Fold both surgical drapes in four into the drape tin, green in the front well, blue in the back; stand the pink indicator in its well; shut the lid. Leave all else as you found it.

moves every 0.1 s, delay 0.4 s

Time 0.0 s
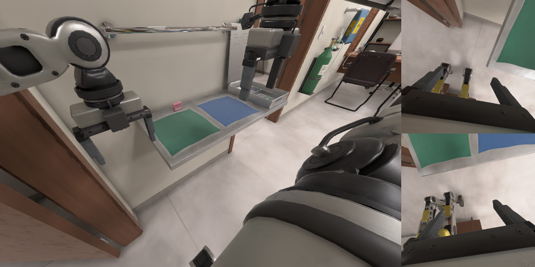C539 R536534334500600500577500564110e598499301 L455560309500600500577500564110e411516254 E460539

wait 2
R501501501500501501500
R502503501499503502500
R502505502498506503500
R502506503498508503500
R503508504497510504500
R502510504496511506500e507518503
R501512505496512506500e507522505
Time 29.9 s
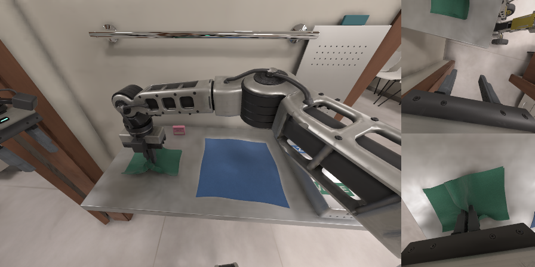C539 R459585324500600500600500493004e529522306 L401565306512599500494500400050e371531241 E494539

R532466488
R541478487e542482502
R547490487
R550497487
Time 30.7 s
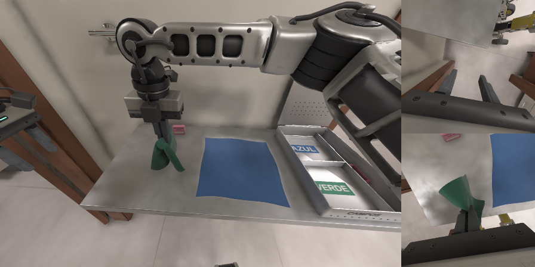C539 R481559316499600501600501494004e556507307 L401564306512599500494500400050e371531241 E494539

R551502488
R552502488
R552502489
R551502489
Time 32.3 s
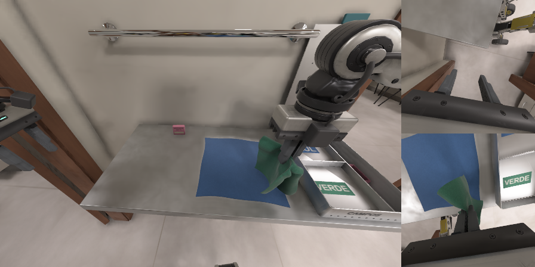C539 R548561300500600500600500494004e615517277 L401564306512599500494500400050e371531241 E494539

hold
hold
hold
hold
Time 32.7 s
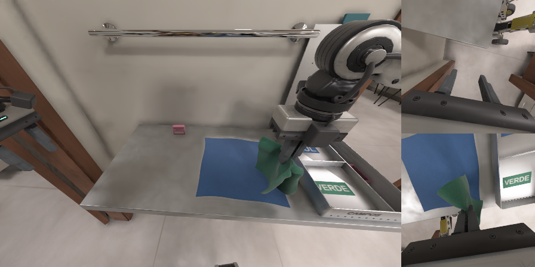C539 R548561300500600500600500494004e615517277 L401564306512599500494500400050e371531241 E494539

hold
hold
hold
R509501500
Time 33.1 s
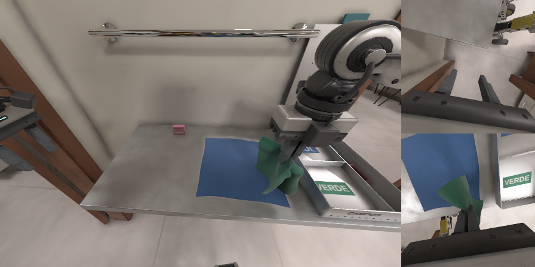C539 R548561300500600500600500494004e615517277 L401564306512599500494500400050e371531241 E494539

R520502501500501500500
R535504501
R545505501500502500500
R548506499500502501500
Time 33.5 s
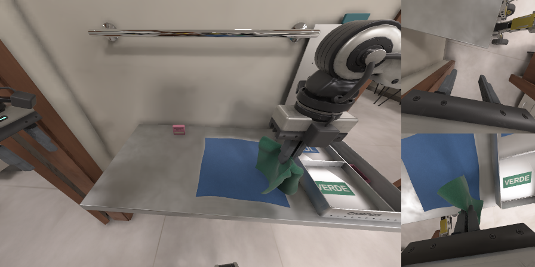C539 R549561300500600500600500494004e616518276 L401564306512599500494500400050e371531241 E494539

R545507498500501503500
R542510497500500504500
R539512497501500505500
R535514497501500505500
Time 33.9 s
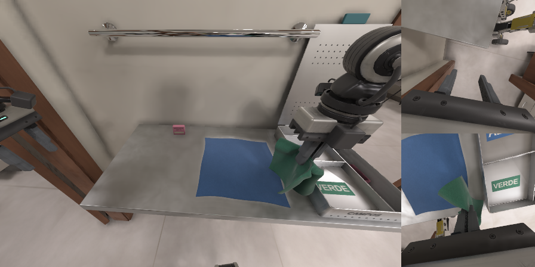C539 R564562301499600500600501491004e625526260 L401564306512599500494500400050e371531241 E494539

R532516498500500506500
R528519498500500506500e499513474
R524521498501500505500 Le501497500
R519522499501500504500
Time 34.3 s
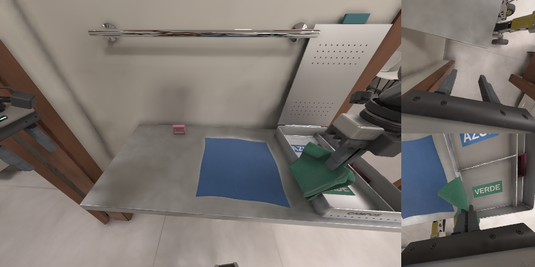C539 R582567299492600501599508491004e629533241 L401564306512599500494500400050e371531241 E494539

R516523499500500503500 L500500500
R512523499500500502500
R508521499500500502514
R505514499
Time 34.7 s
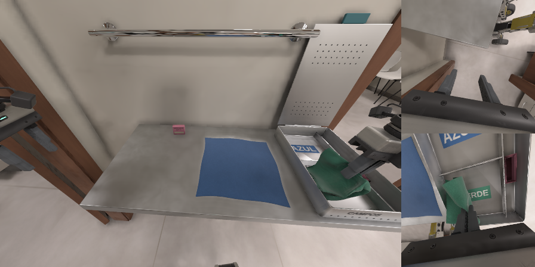C539 R594576299483599502598517491004e628537231 L401564306512599500494500400050e371530241 E494539

R505507499500500499518
R504496499500500497500
R501487497500500495515
R496482492500500492500
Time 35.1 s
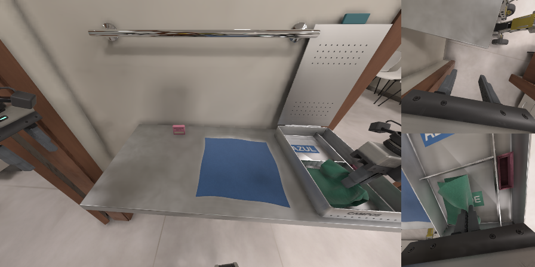C539 R599585298480598501598520492018e628538228 L401564306512599500494500400050e371530241 E494539

R491482486499500489525
R488490482499500489500
R486501482499500492500e500504496
R490514488499500496500
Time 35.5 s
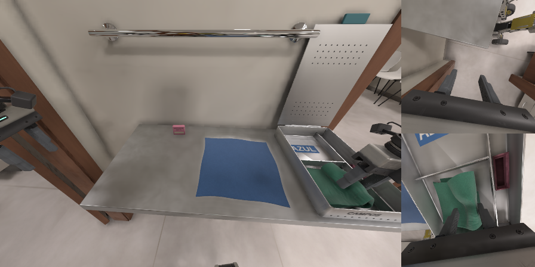C539 R600582297485599501599515492045e628537227 L401564306512599500494500400050e371530241 E494539

R495522495
R498522499500500500500
R499518500
R500511500
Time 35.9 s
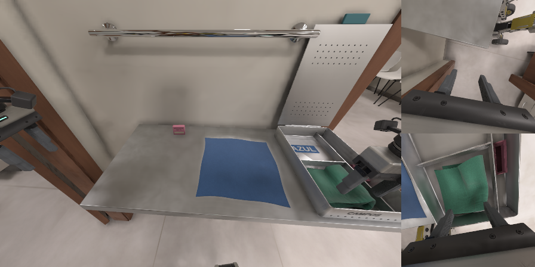C539 R595580290499600500600501492070e628538227 L401564306512599500494500400050e371530241 E494539

R500505500
R500502500
hold
hold
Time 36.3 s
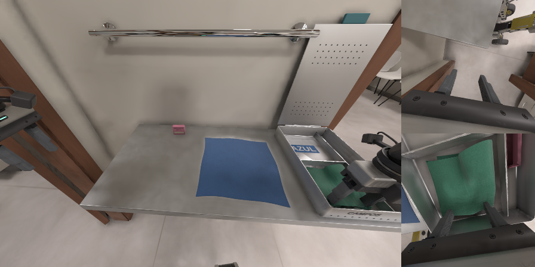C539 R594588289500600500600500491070e628537226 L401564306512599500494500400050e371530241 E494539

hold
hold
R500493500 L509501502
R500483500 L520502504
R500471500 L534504507500501500500
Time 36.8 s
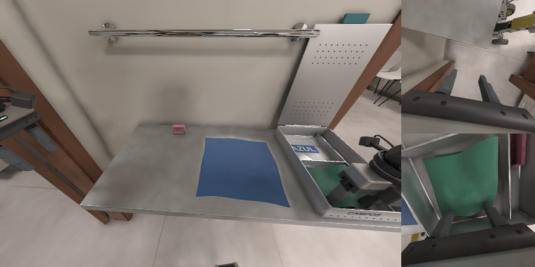C539 R594589289500600500600500491070e628537225 L401564306512599500494500400050e371530241 E494539

R498462501500501500497 L545505510
R494462504499504500500 L551505511500501500500
R490467509499509500500 L552505511
R485478513499518501500 L553506511500501499500
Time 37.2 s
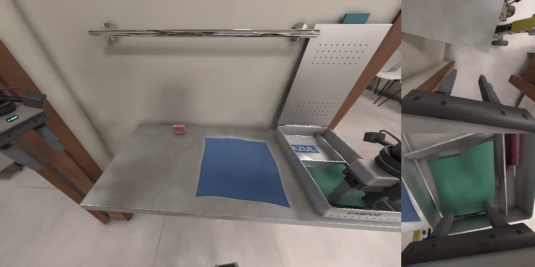C539 R594582289500600500600500491070e628537226 L409565308511599500494500400050e372531246 E494539

R481489516499527502496 L553506511500502499500
R479498518498532502500e500496516 L552506511e523494537
R477501520498533502497 L552506511500501500500
R475502522498532502500 L552505511500501500500
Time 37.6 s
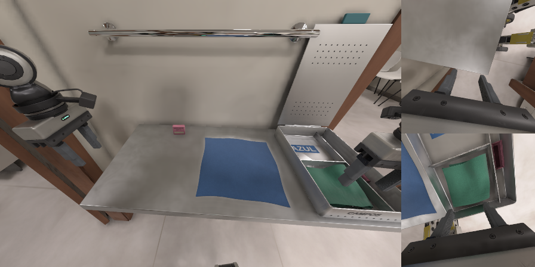C539 R589568293499600500597501477067e629534236 L432568312512599499492500400050e378531262 E494539

R474502522498532502497 L552506511
R475502521499533503500 L552506511500501499500
R476502522499533503497 L552505510e538499529
R476502522499532502500 L552505511501501500500e541498527
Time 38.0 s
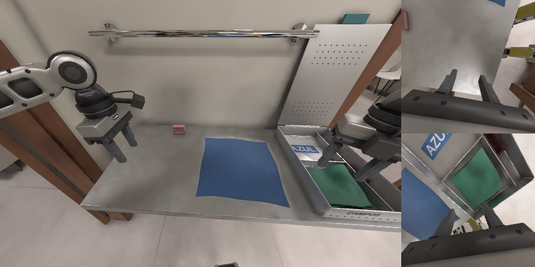C539 R580568301496600498575502434060e628530249 L455570317511599499490500400050e390530278 E494539

R476502521499532502497 L551505511501502500500e543499524
R477504520499532502500 L552506511e546498521
R479508519499531502500e490495520 L552507511
R482518516499524502500 L549509510500501500500
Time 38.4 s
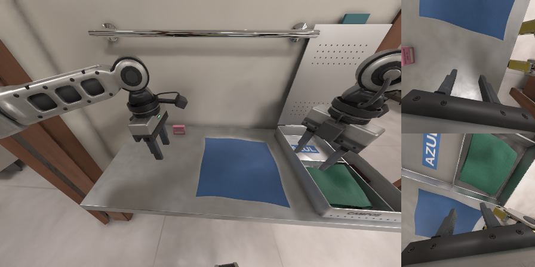C539 R569569311491600499536502407054e624527262 L477573322511599499489500401050e407530291 E494539

R487527512500515502500 L543513509
R493532506500507501500 L527521506
R498529502 L510526503
R499520499 L501520501
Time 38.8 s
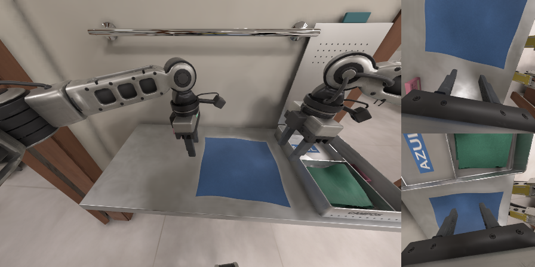C539 R560572319489599501493500400051e620524271 L500575326511599498487499401050e428530299 E494539

R500510499 L500510500
L500503499
R500501500
R500500500
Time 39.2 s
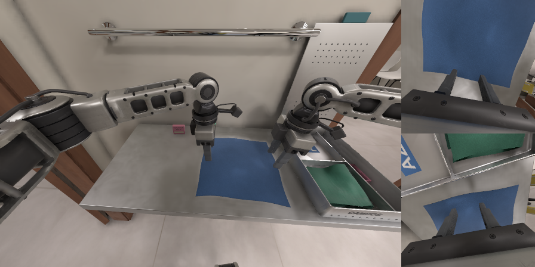C539 R558584320488599502487500401051e619527273 L507585328511599498487499401050e435535300 E494539

hold
hold
R500503499 L499503499
R501506498 L498506497
R501510497500499500500 L498510495500499500500
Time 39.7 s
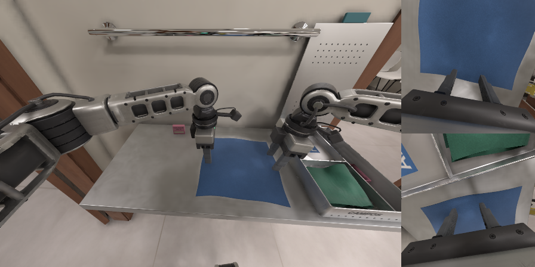C539 R558585320488599502487500401051e619528273 L507585327511599498487500401050e434535300 E494539

R501512497 L498512495
R501510498 L498510497500499500500
R500507499 L499507499
R500504500 L500504500
R500503500500500500490 L500503500500500500490
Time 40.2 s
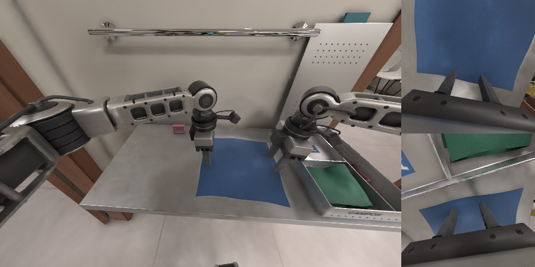C539 R558589319488599502488500401051e620529272 L506589326511599498487500401050e433537300 E494539

R501503500 L501503500
R501503500500500500490 L501503500500500500490
L501503500500500500490
R500503500499500500490 L500503500500500500490
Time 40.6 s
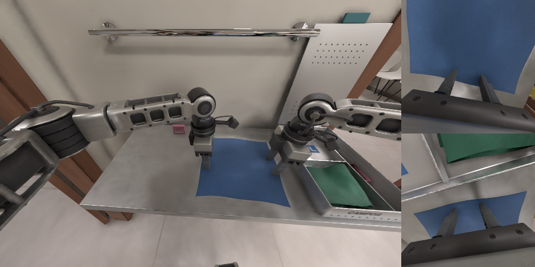C539 R558591319488599502488500401051e620529272 L506591326512599499488500401050e433538300 E494539

L500503500500500500490
R501503501500500500490 L500503500500500500490
L500503500500500500490
R500503500500500500494 L499503500499500500492
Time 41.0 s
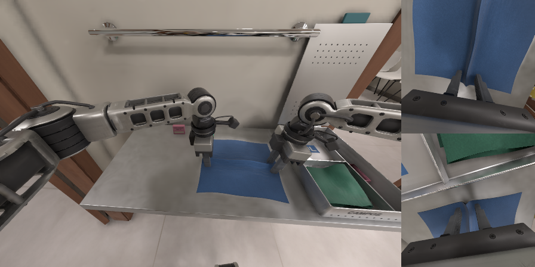C539 R558591319488599502488500401021e620529272 L506591326512599499488500401025e433538300 E494539

R500503500500500500494 L500503501499500500494
R501502500 L500502501
R501497501501500500500 L501496501501500500500
R501489503502500500500 L501488503503500500500
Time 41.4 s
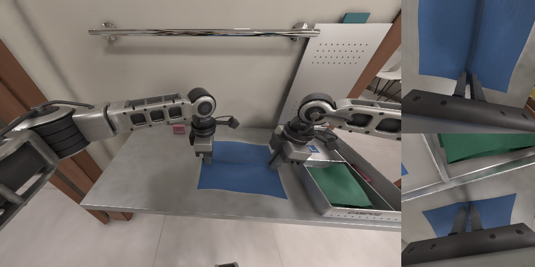C539 R558591319488599502488500401003e620529272 L506591326512599499488501401006e433538300 E494539

R501476507504500499500 L500476507505500500500e500484501
R501466511505500499500 L500467511506500499500e499478501
R501462521506500499500 L502463521506500499500
R503463531507500499500 L503463531506500499500
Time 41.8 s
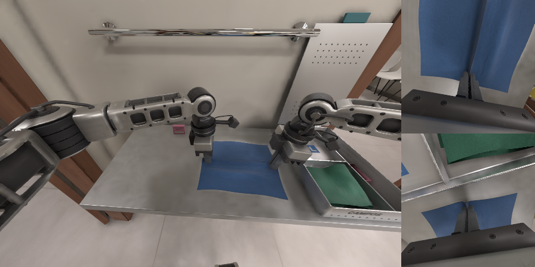C539 R559590319488599503488501401003e620529271 L506589326512599499488501401002e433537300 E494539

R504465538507500499500 L504465538506500500500
R504467540506500499500 L505467540506500500500
R504473536505500500500 L504473535506500499500
R503480528504500500500 L503479527505500499500
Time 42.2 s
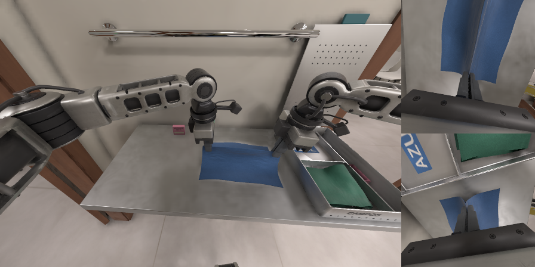C539 R559576327489599511488510401003e619525274 L507576333513599508488510401002e435529300 E494539

R502487517503500499500 L502487517
R501493508 L501494509502500500500
R501498503501500500500e500496499 L501498503
hold
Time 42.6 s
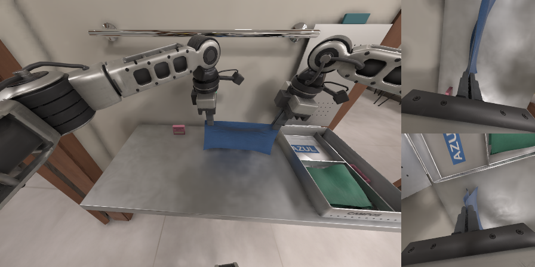C539 R561563342490598519488517402003e614521280 L509563349514598516489518402002e443522300 E494539

L500500500
hold
hold
hold
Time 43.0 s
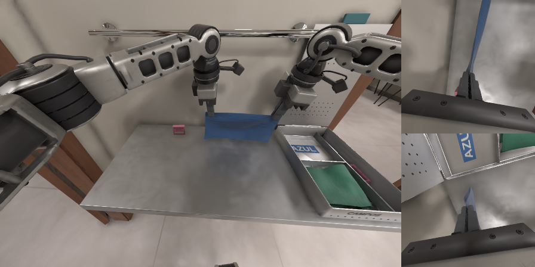C539 R561560346490597521488520403003e613520281 L509560352514597518488520403002e445521300 E494539

hold
hold
hold
hold
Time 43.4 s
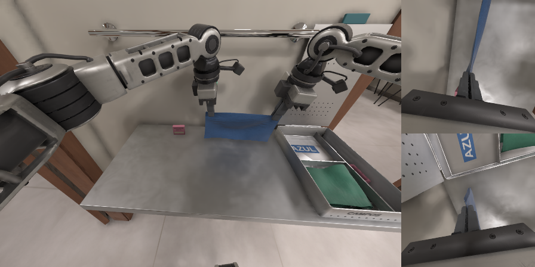C539 R561560346490597521488520403003e613520281 L509560352514597518488520403002e445521300 E494539

hold
hold
hold
R499503495 L499504495
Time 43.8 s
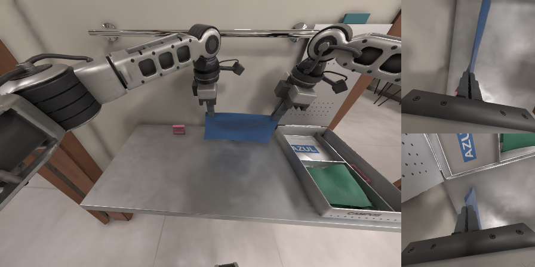C539 R561560346490597521488520403003e613520281 L509560352514597518488520403002e445521300 E494539

R498508488 L499508488
R498514480 L498514480e483505500
R497518474 L497518474
R497520470 L496521470
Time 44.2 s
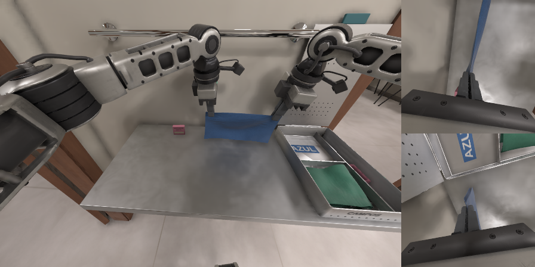C539 R561560345490597521488520403003e614520280 L509560352514597518488520403002e444522300 E494539

R497522470 L496522470
R497523470 L496522471
R497523471 L497523471
R497523471 L497523471
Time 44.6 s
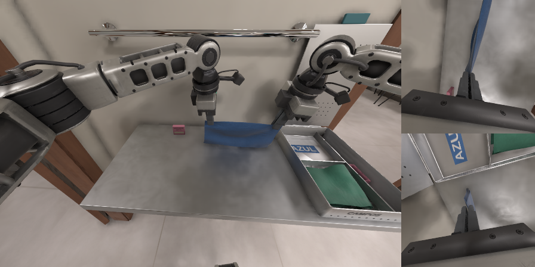C539 R560567336490597521488520403003e618523274 L508567342514597519488520403002e435525300 E494539

R497523471 L496523471e488509498
R497523471 L496523471e489507498
R496522472500500500506 L496523472499500500506
R497520474 L497520474
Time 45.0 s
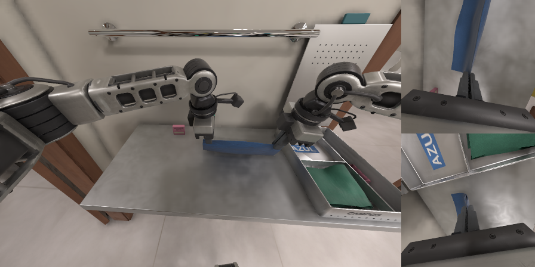C539 R559577323490597521488520403003e622527267 L506577330514597519488520403002e429531299 E494539

R498516477499500500525 L497515478500500500525
R498506484 L499506484499500500500
R499496490497500500500 L499496490497500501500
R498485495494500501500e498492503 L497484494494500501500
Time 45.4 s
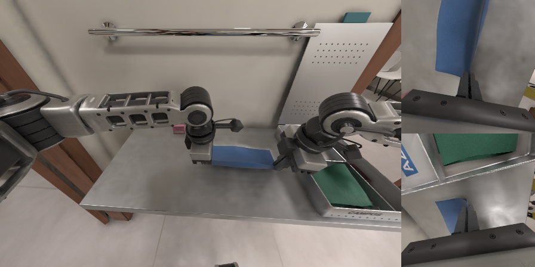C539 R557586311491597521488520403008e625530261 L505586317514597518489520403007e425534298 E494539

R496479499492498501509 L496477495492500501503
R492483504494487499500 L490478496493500501500
R489490509497476497509 L485483496496501501503
R485495512499471497500 L481486496498501500500
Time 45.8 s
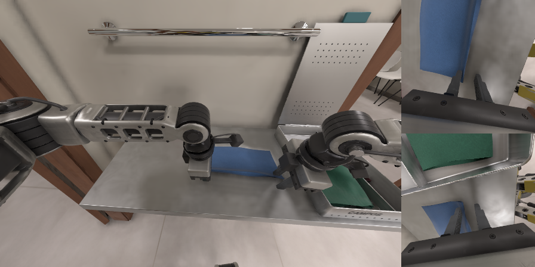C539 R557587304490598518488517402030e625530260 L504587311514598515488517402029e424533298 E494539

R483498513500469496509 L479488496498500500503
R483499514500468496500e485492527 L477489496497500500500
R483498515500469497509 L478488497498500500503
R483498515500469497500 L478488496498500501500
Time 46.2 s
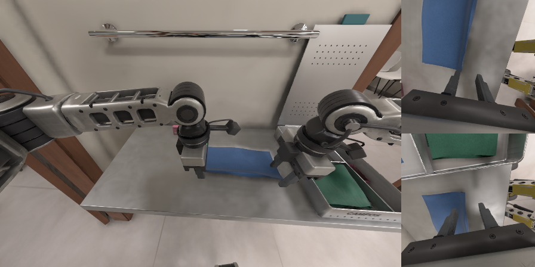C539 R553581307490599509512510401048e621528269 L499579309513599507488509401035e419531297 E494539

R483499514500469497509 L478488496498500501503
R483499515500469497500 L478489496498500500500
R484498515500468496509 L478488496498500500503
R484499514500469496500 L478488497498500501500
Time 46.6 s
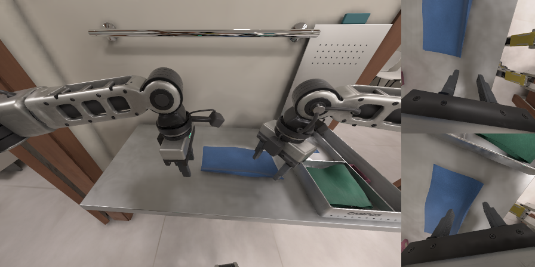C539 R545580313492600504556508418066e614525281 L489573307513599504488506401041e411529293 E494539

R485499513500471497506e481495517 L479489497498500501500
R487499512501475498500e484495513 L483491497498500500500
R490498510501481498500 L487493497498500500500
R494500506500488499500 L492496498
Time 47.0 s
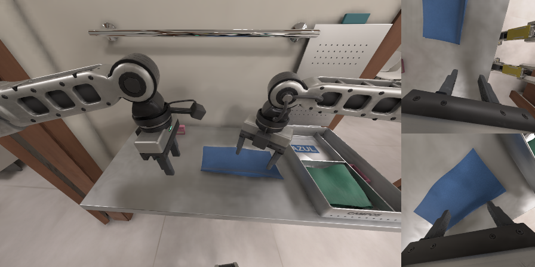C539 R538580319496600500588503453084e605524291 L480568306512599501488503401047e403527289 E494539

R497500503500494500500 L496498500500500500503
R499500500500498500500
hold
R500500500 L500500500
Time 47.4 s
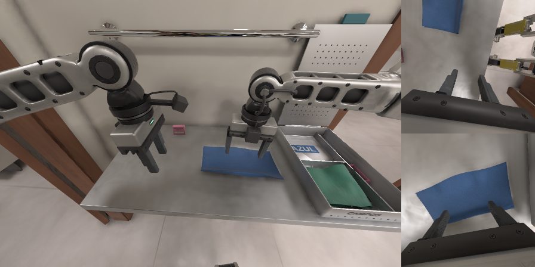C539 R533579324500600500599500485090e599522296 L473565304512599499488500401047e398527285 E494539

hold
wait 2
R500505500
R501510499
R501518498
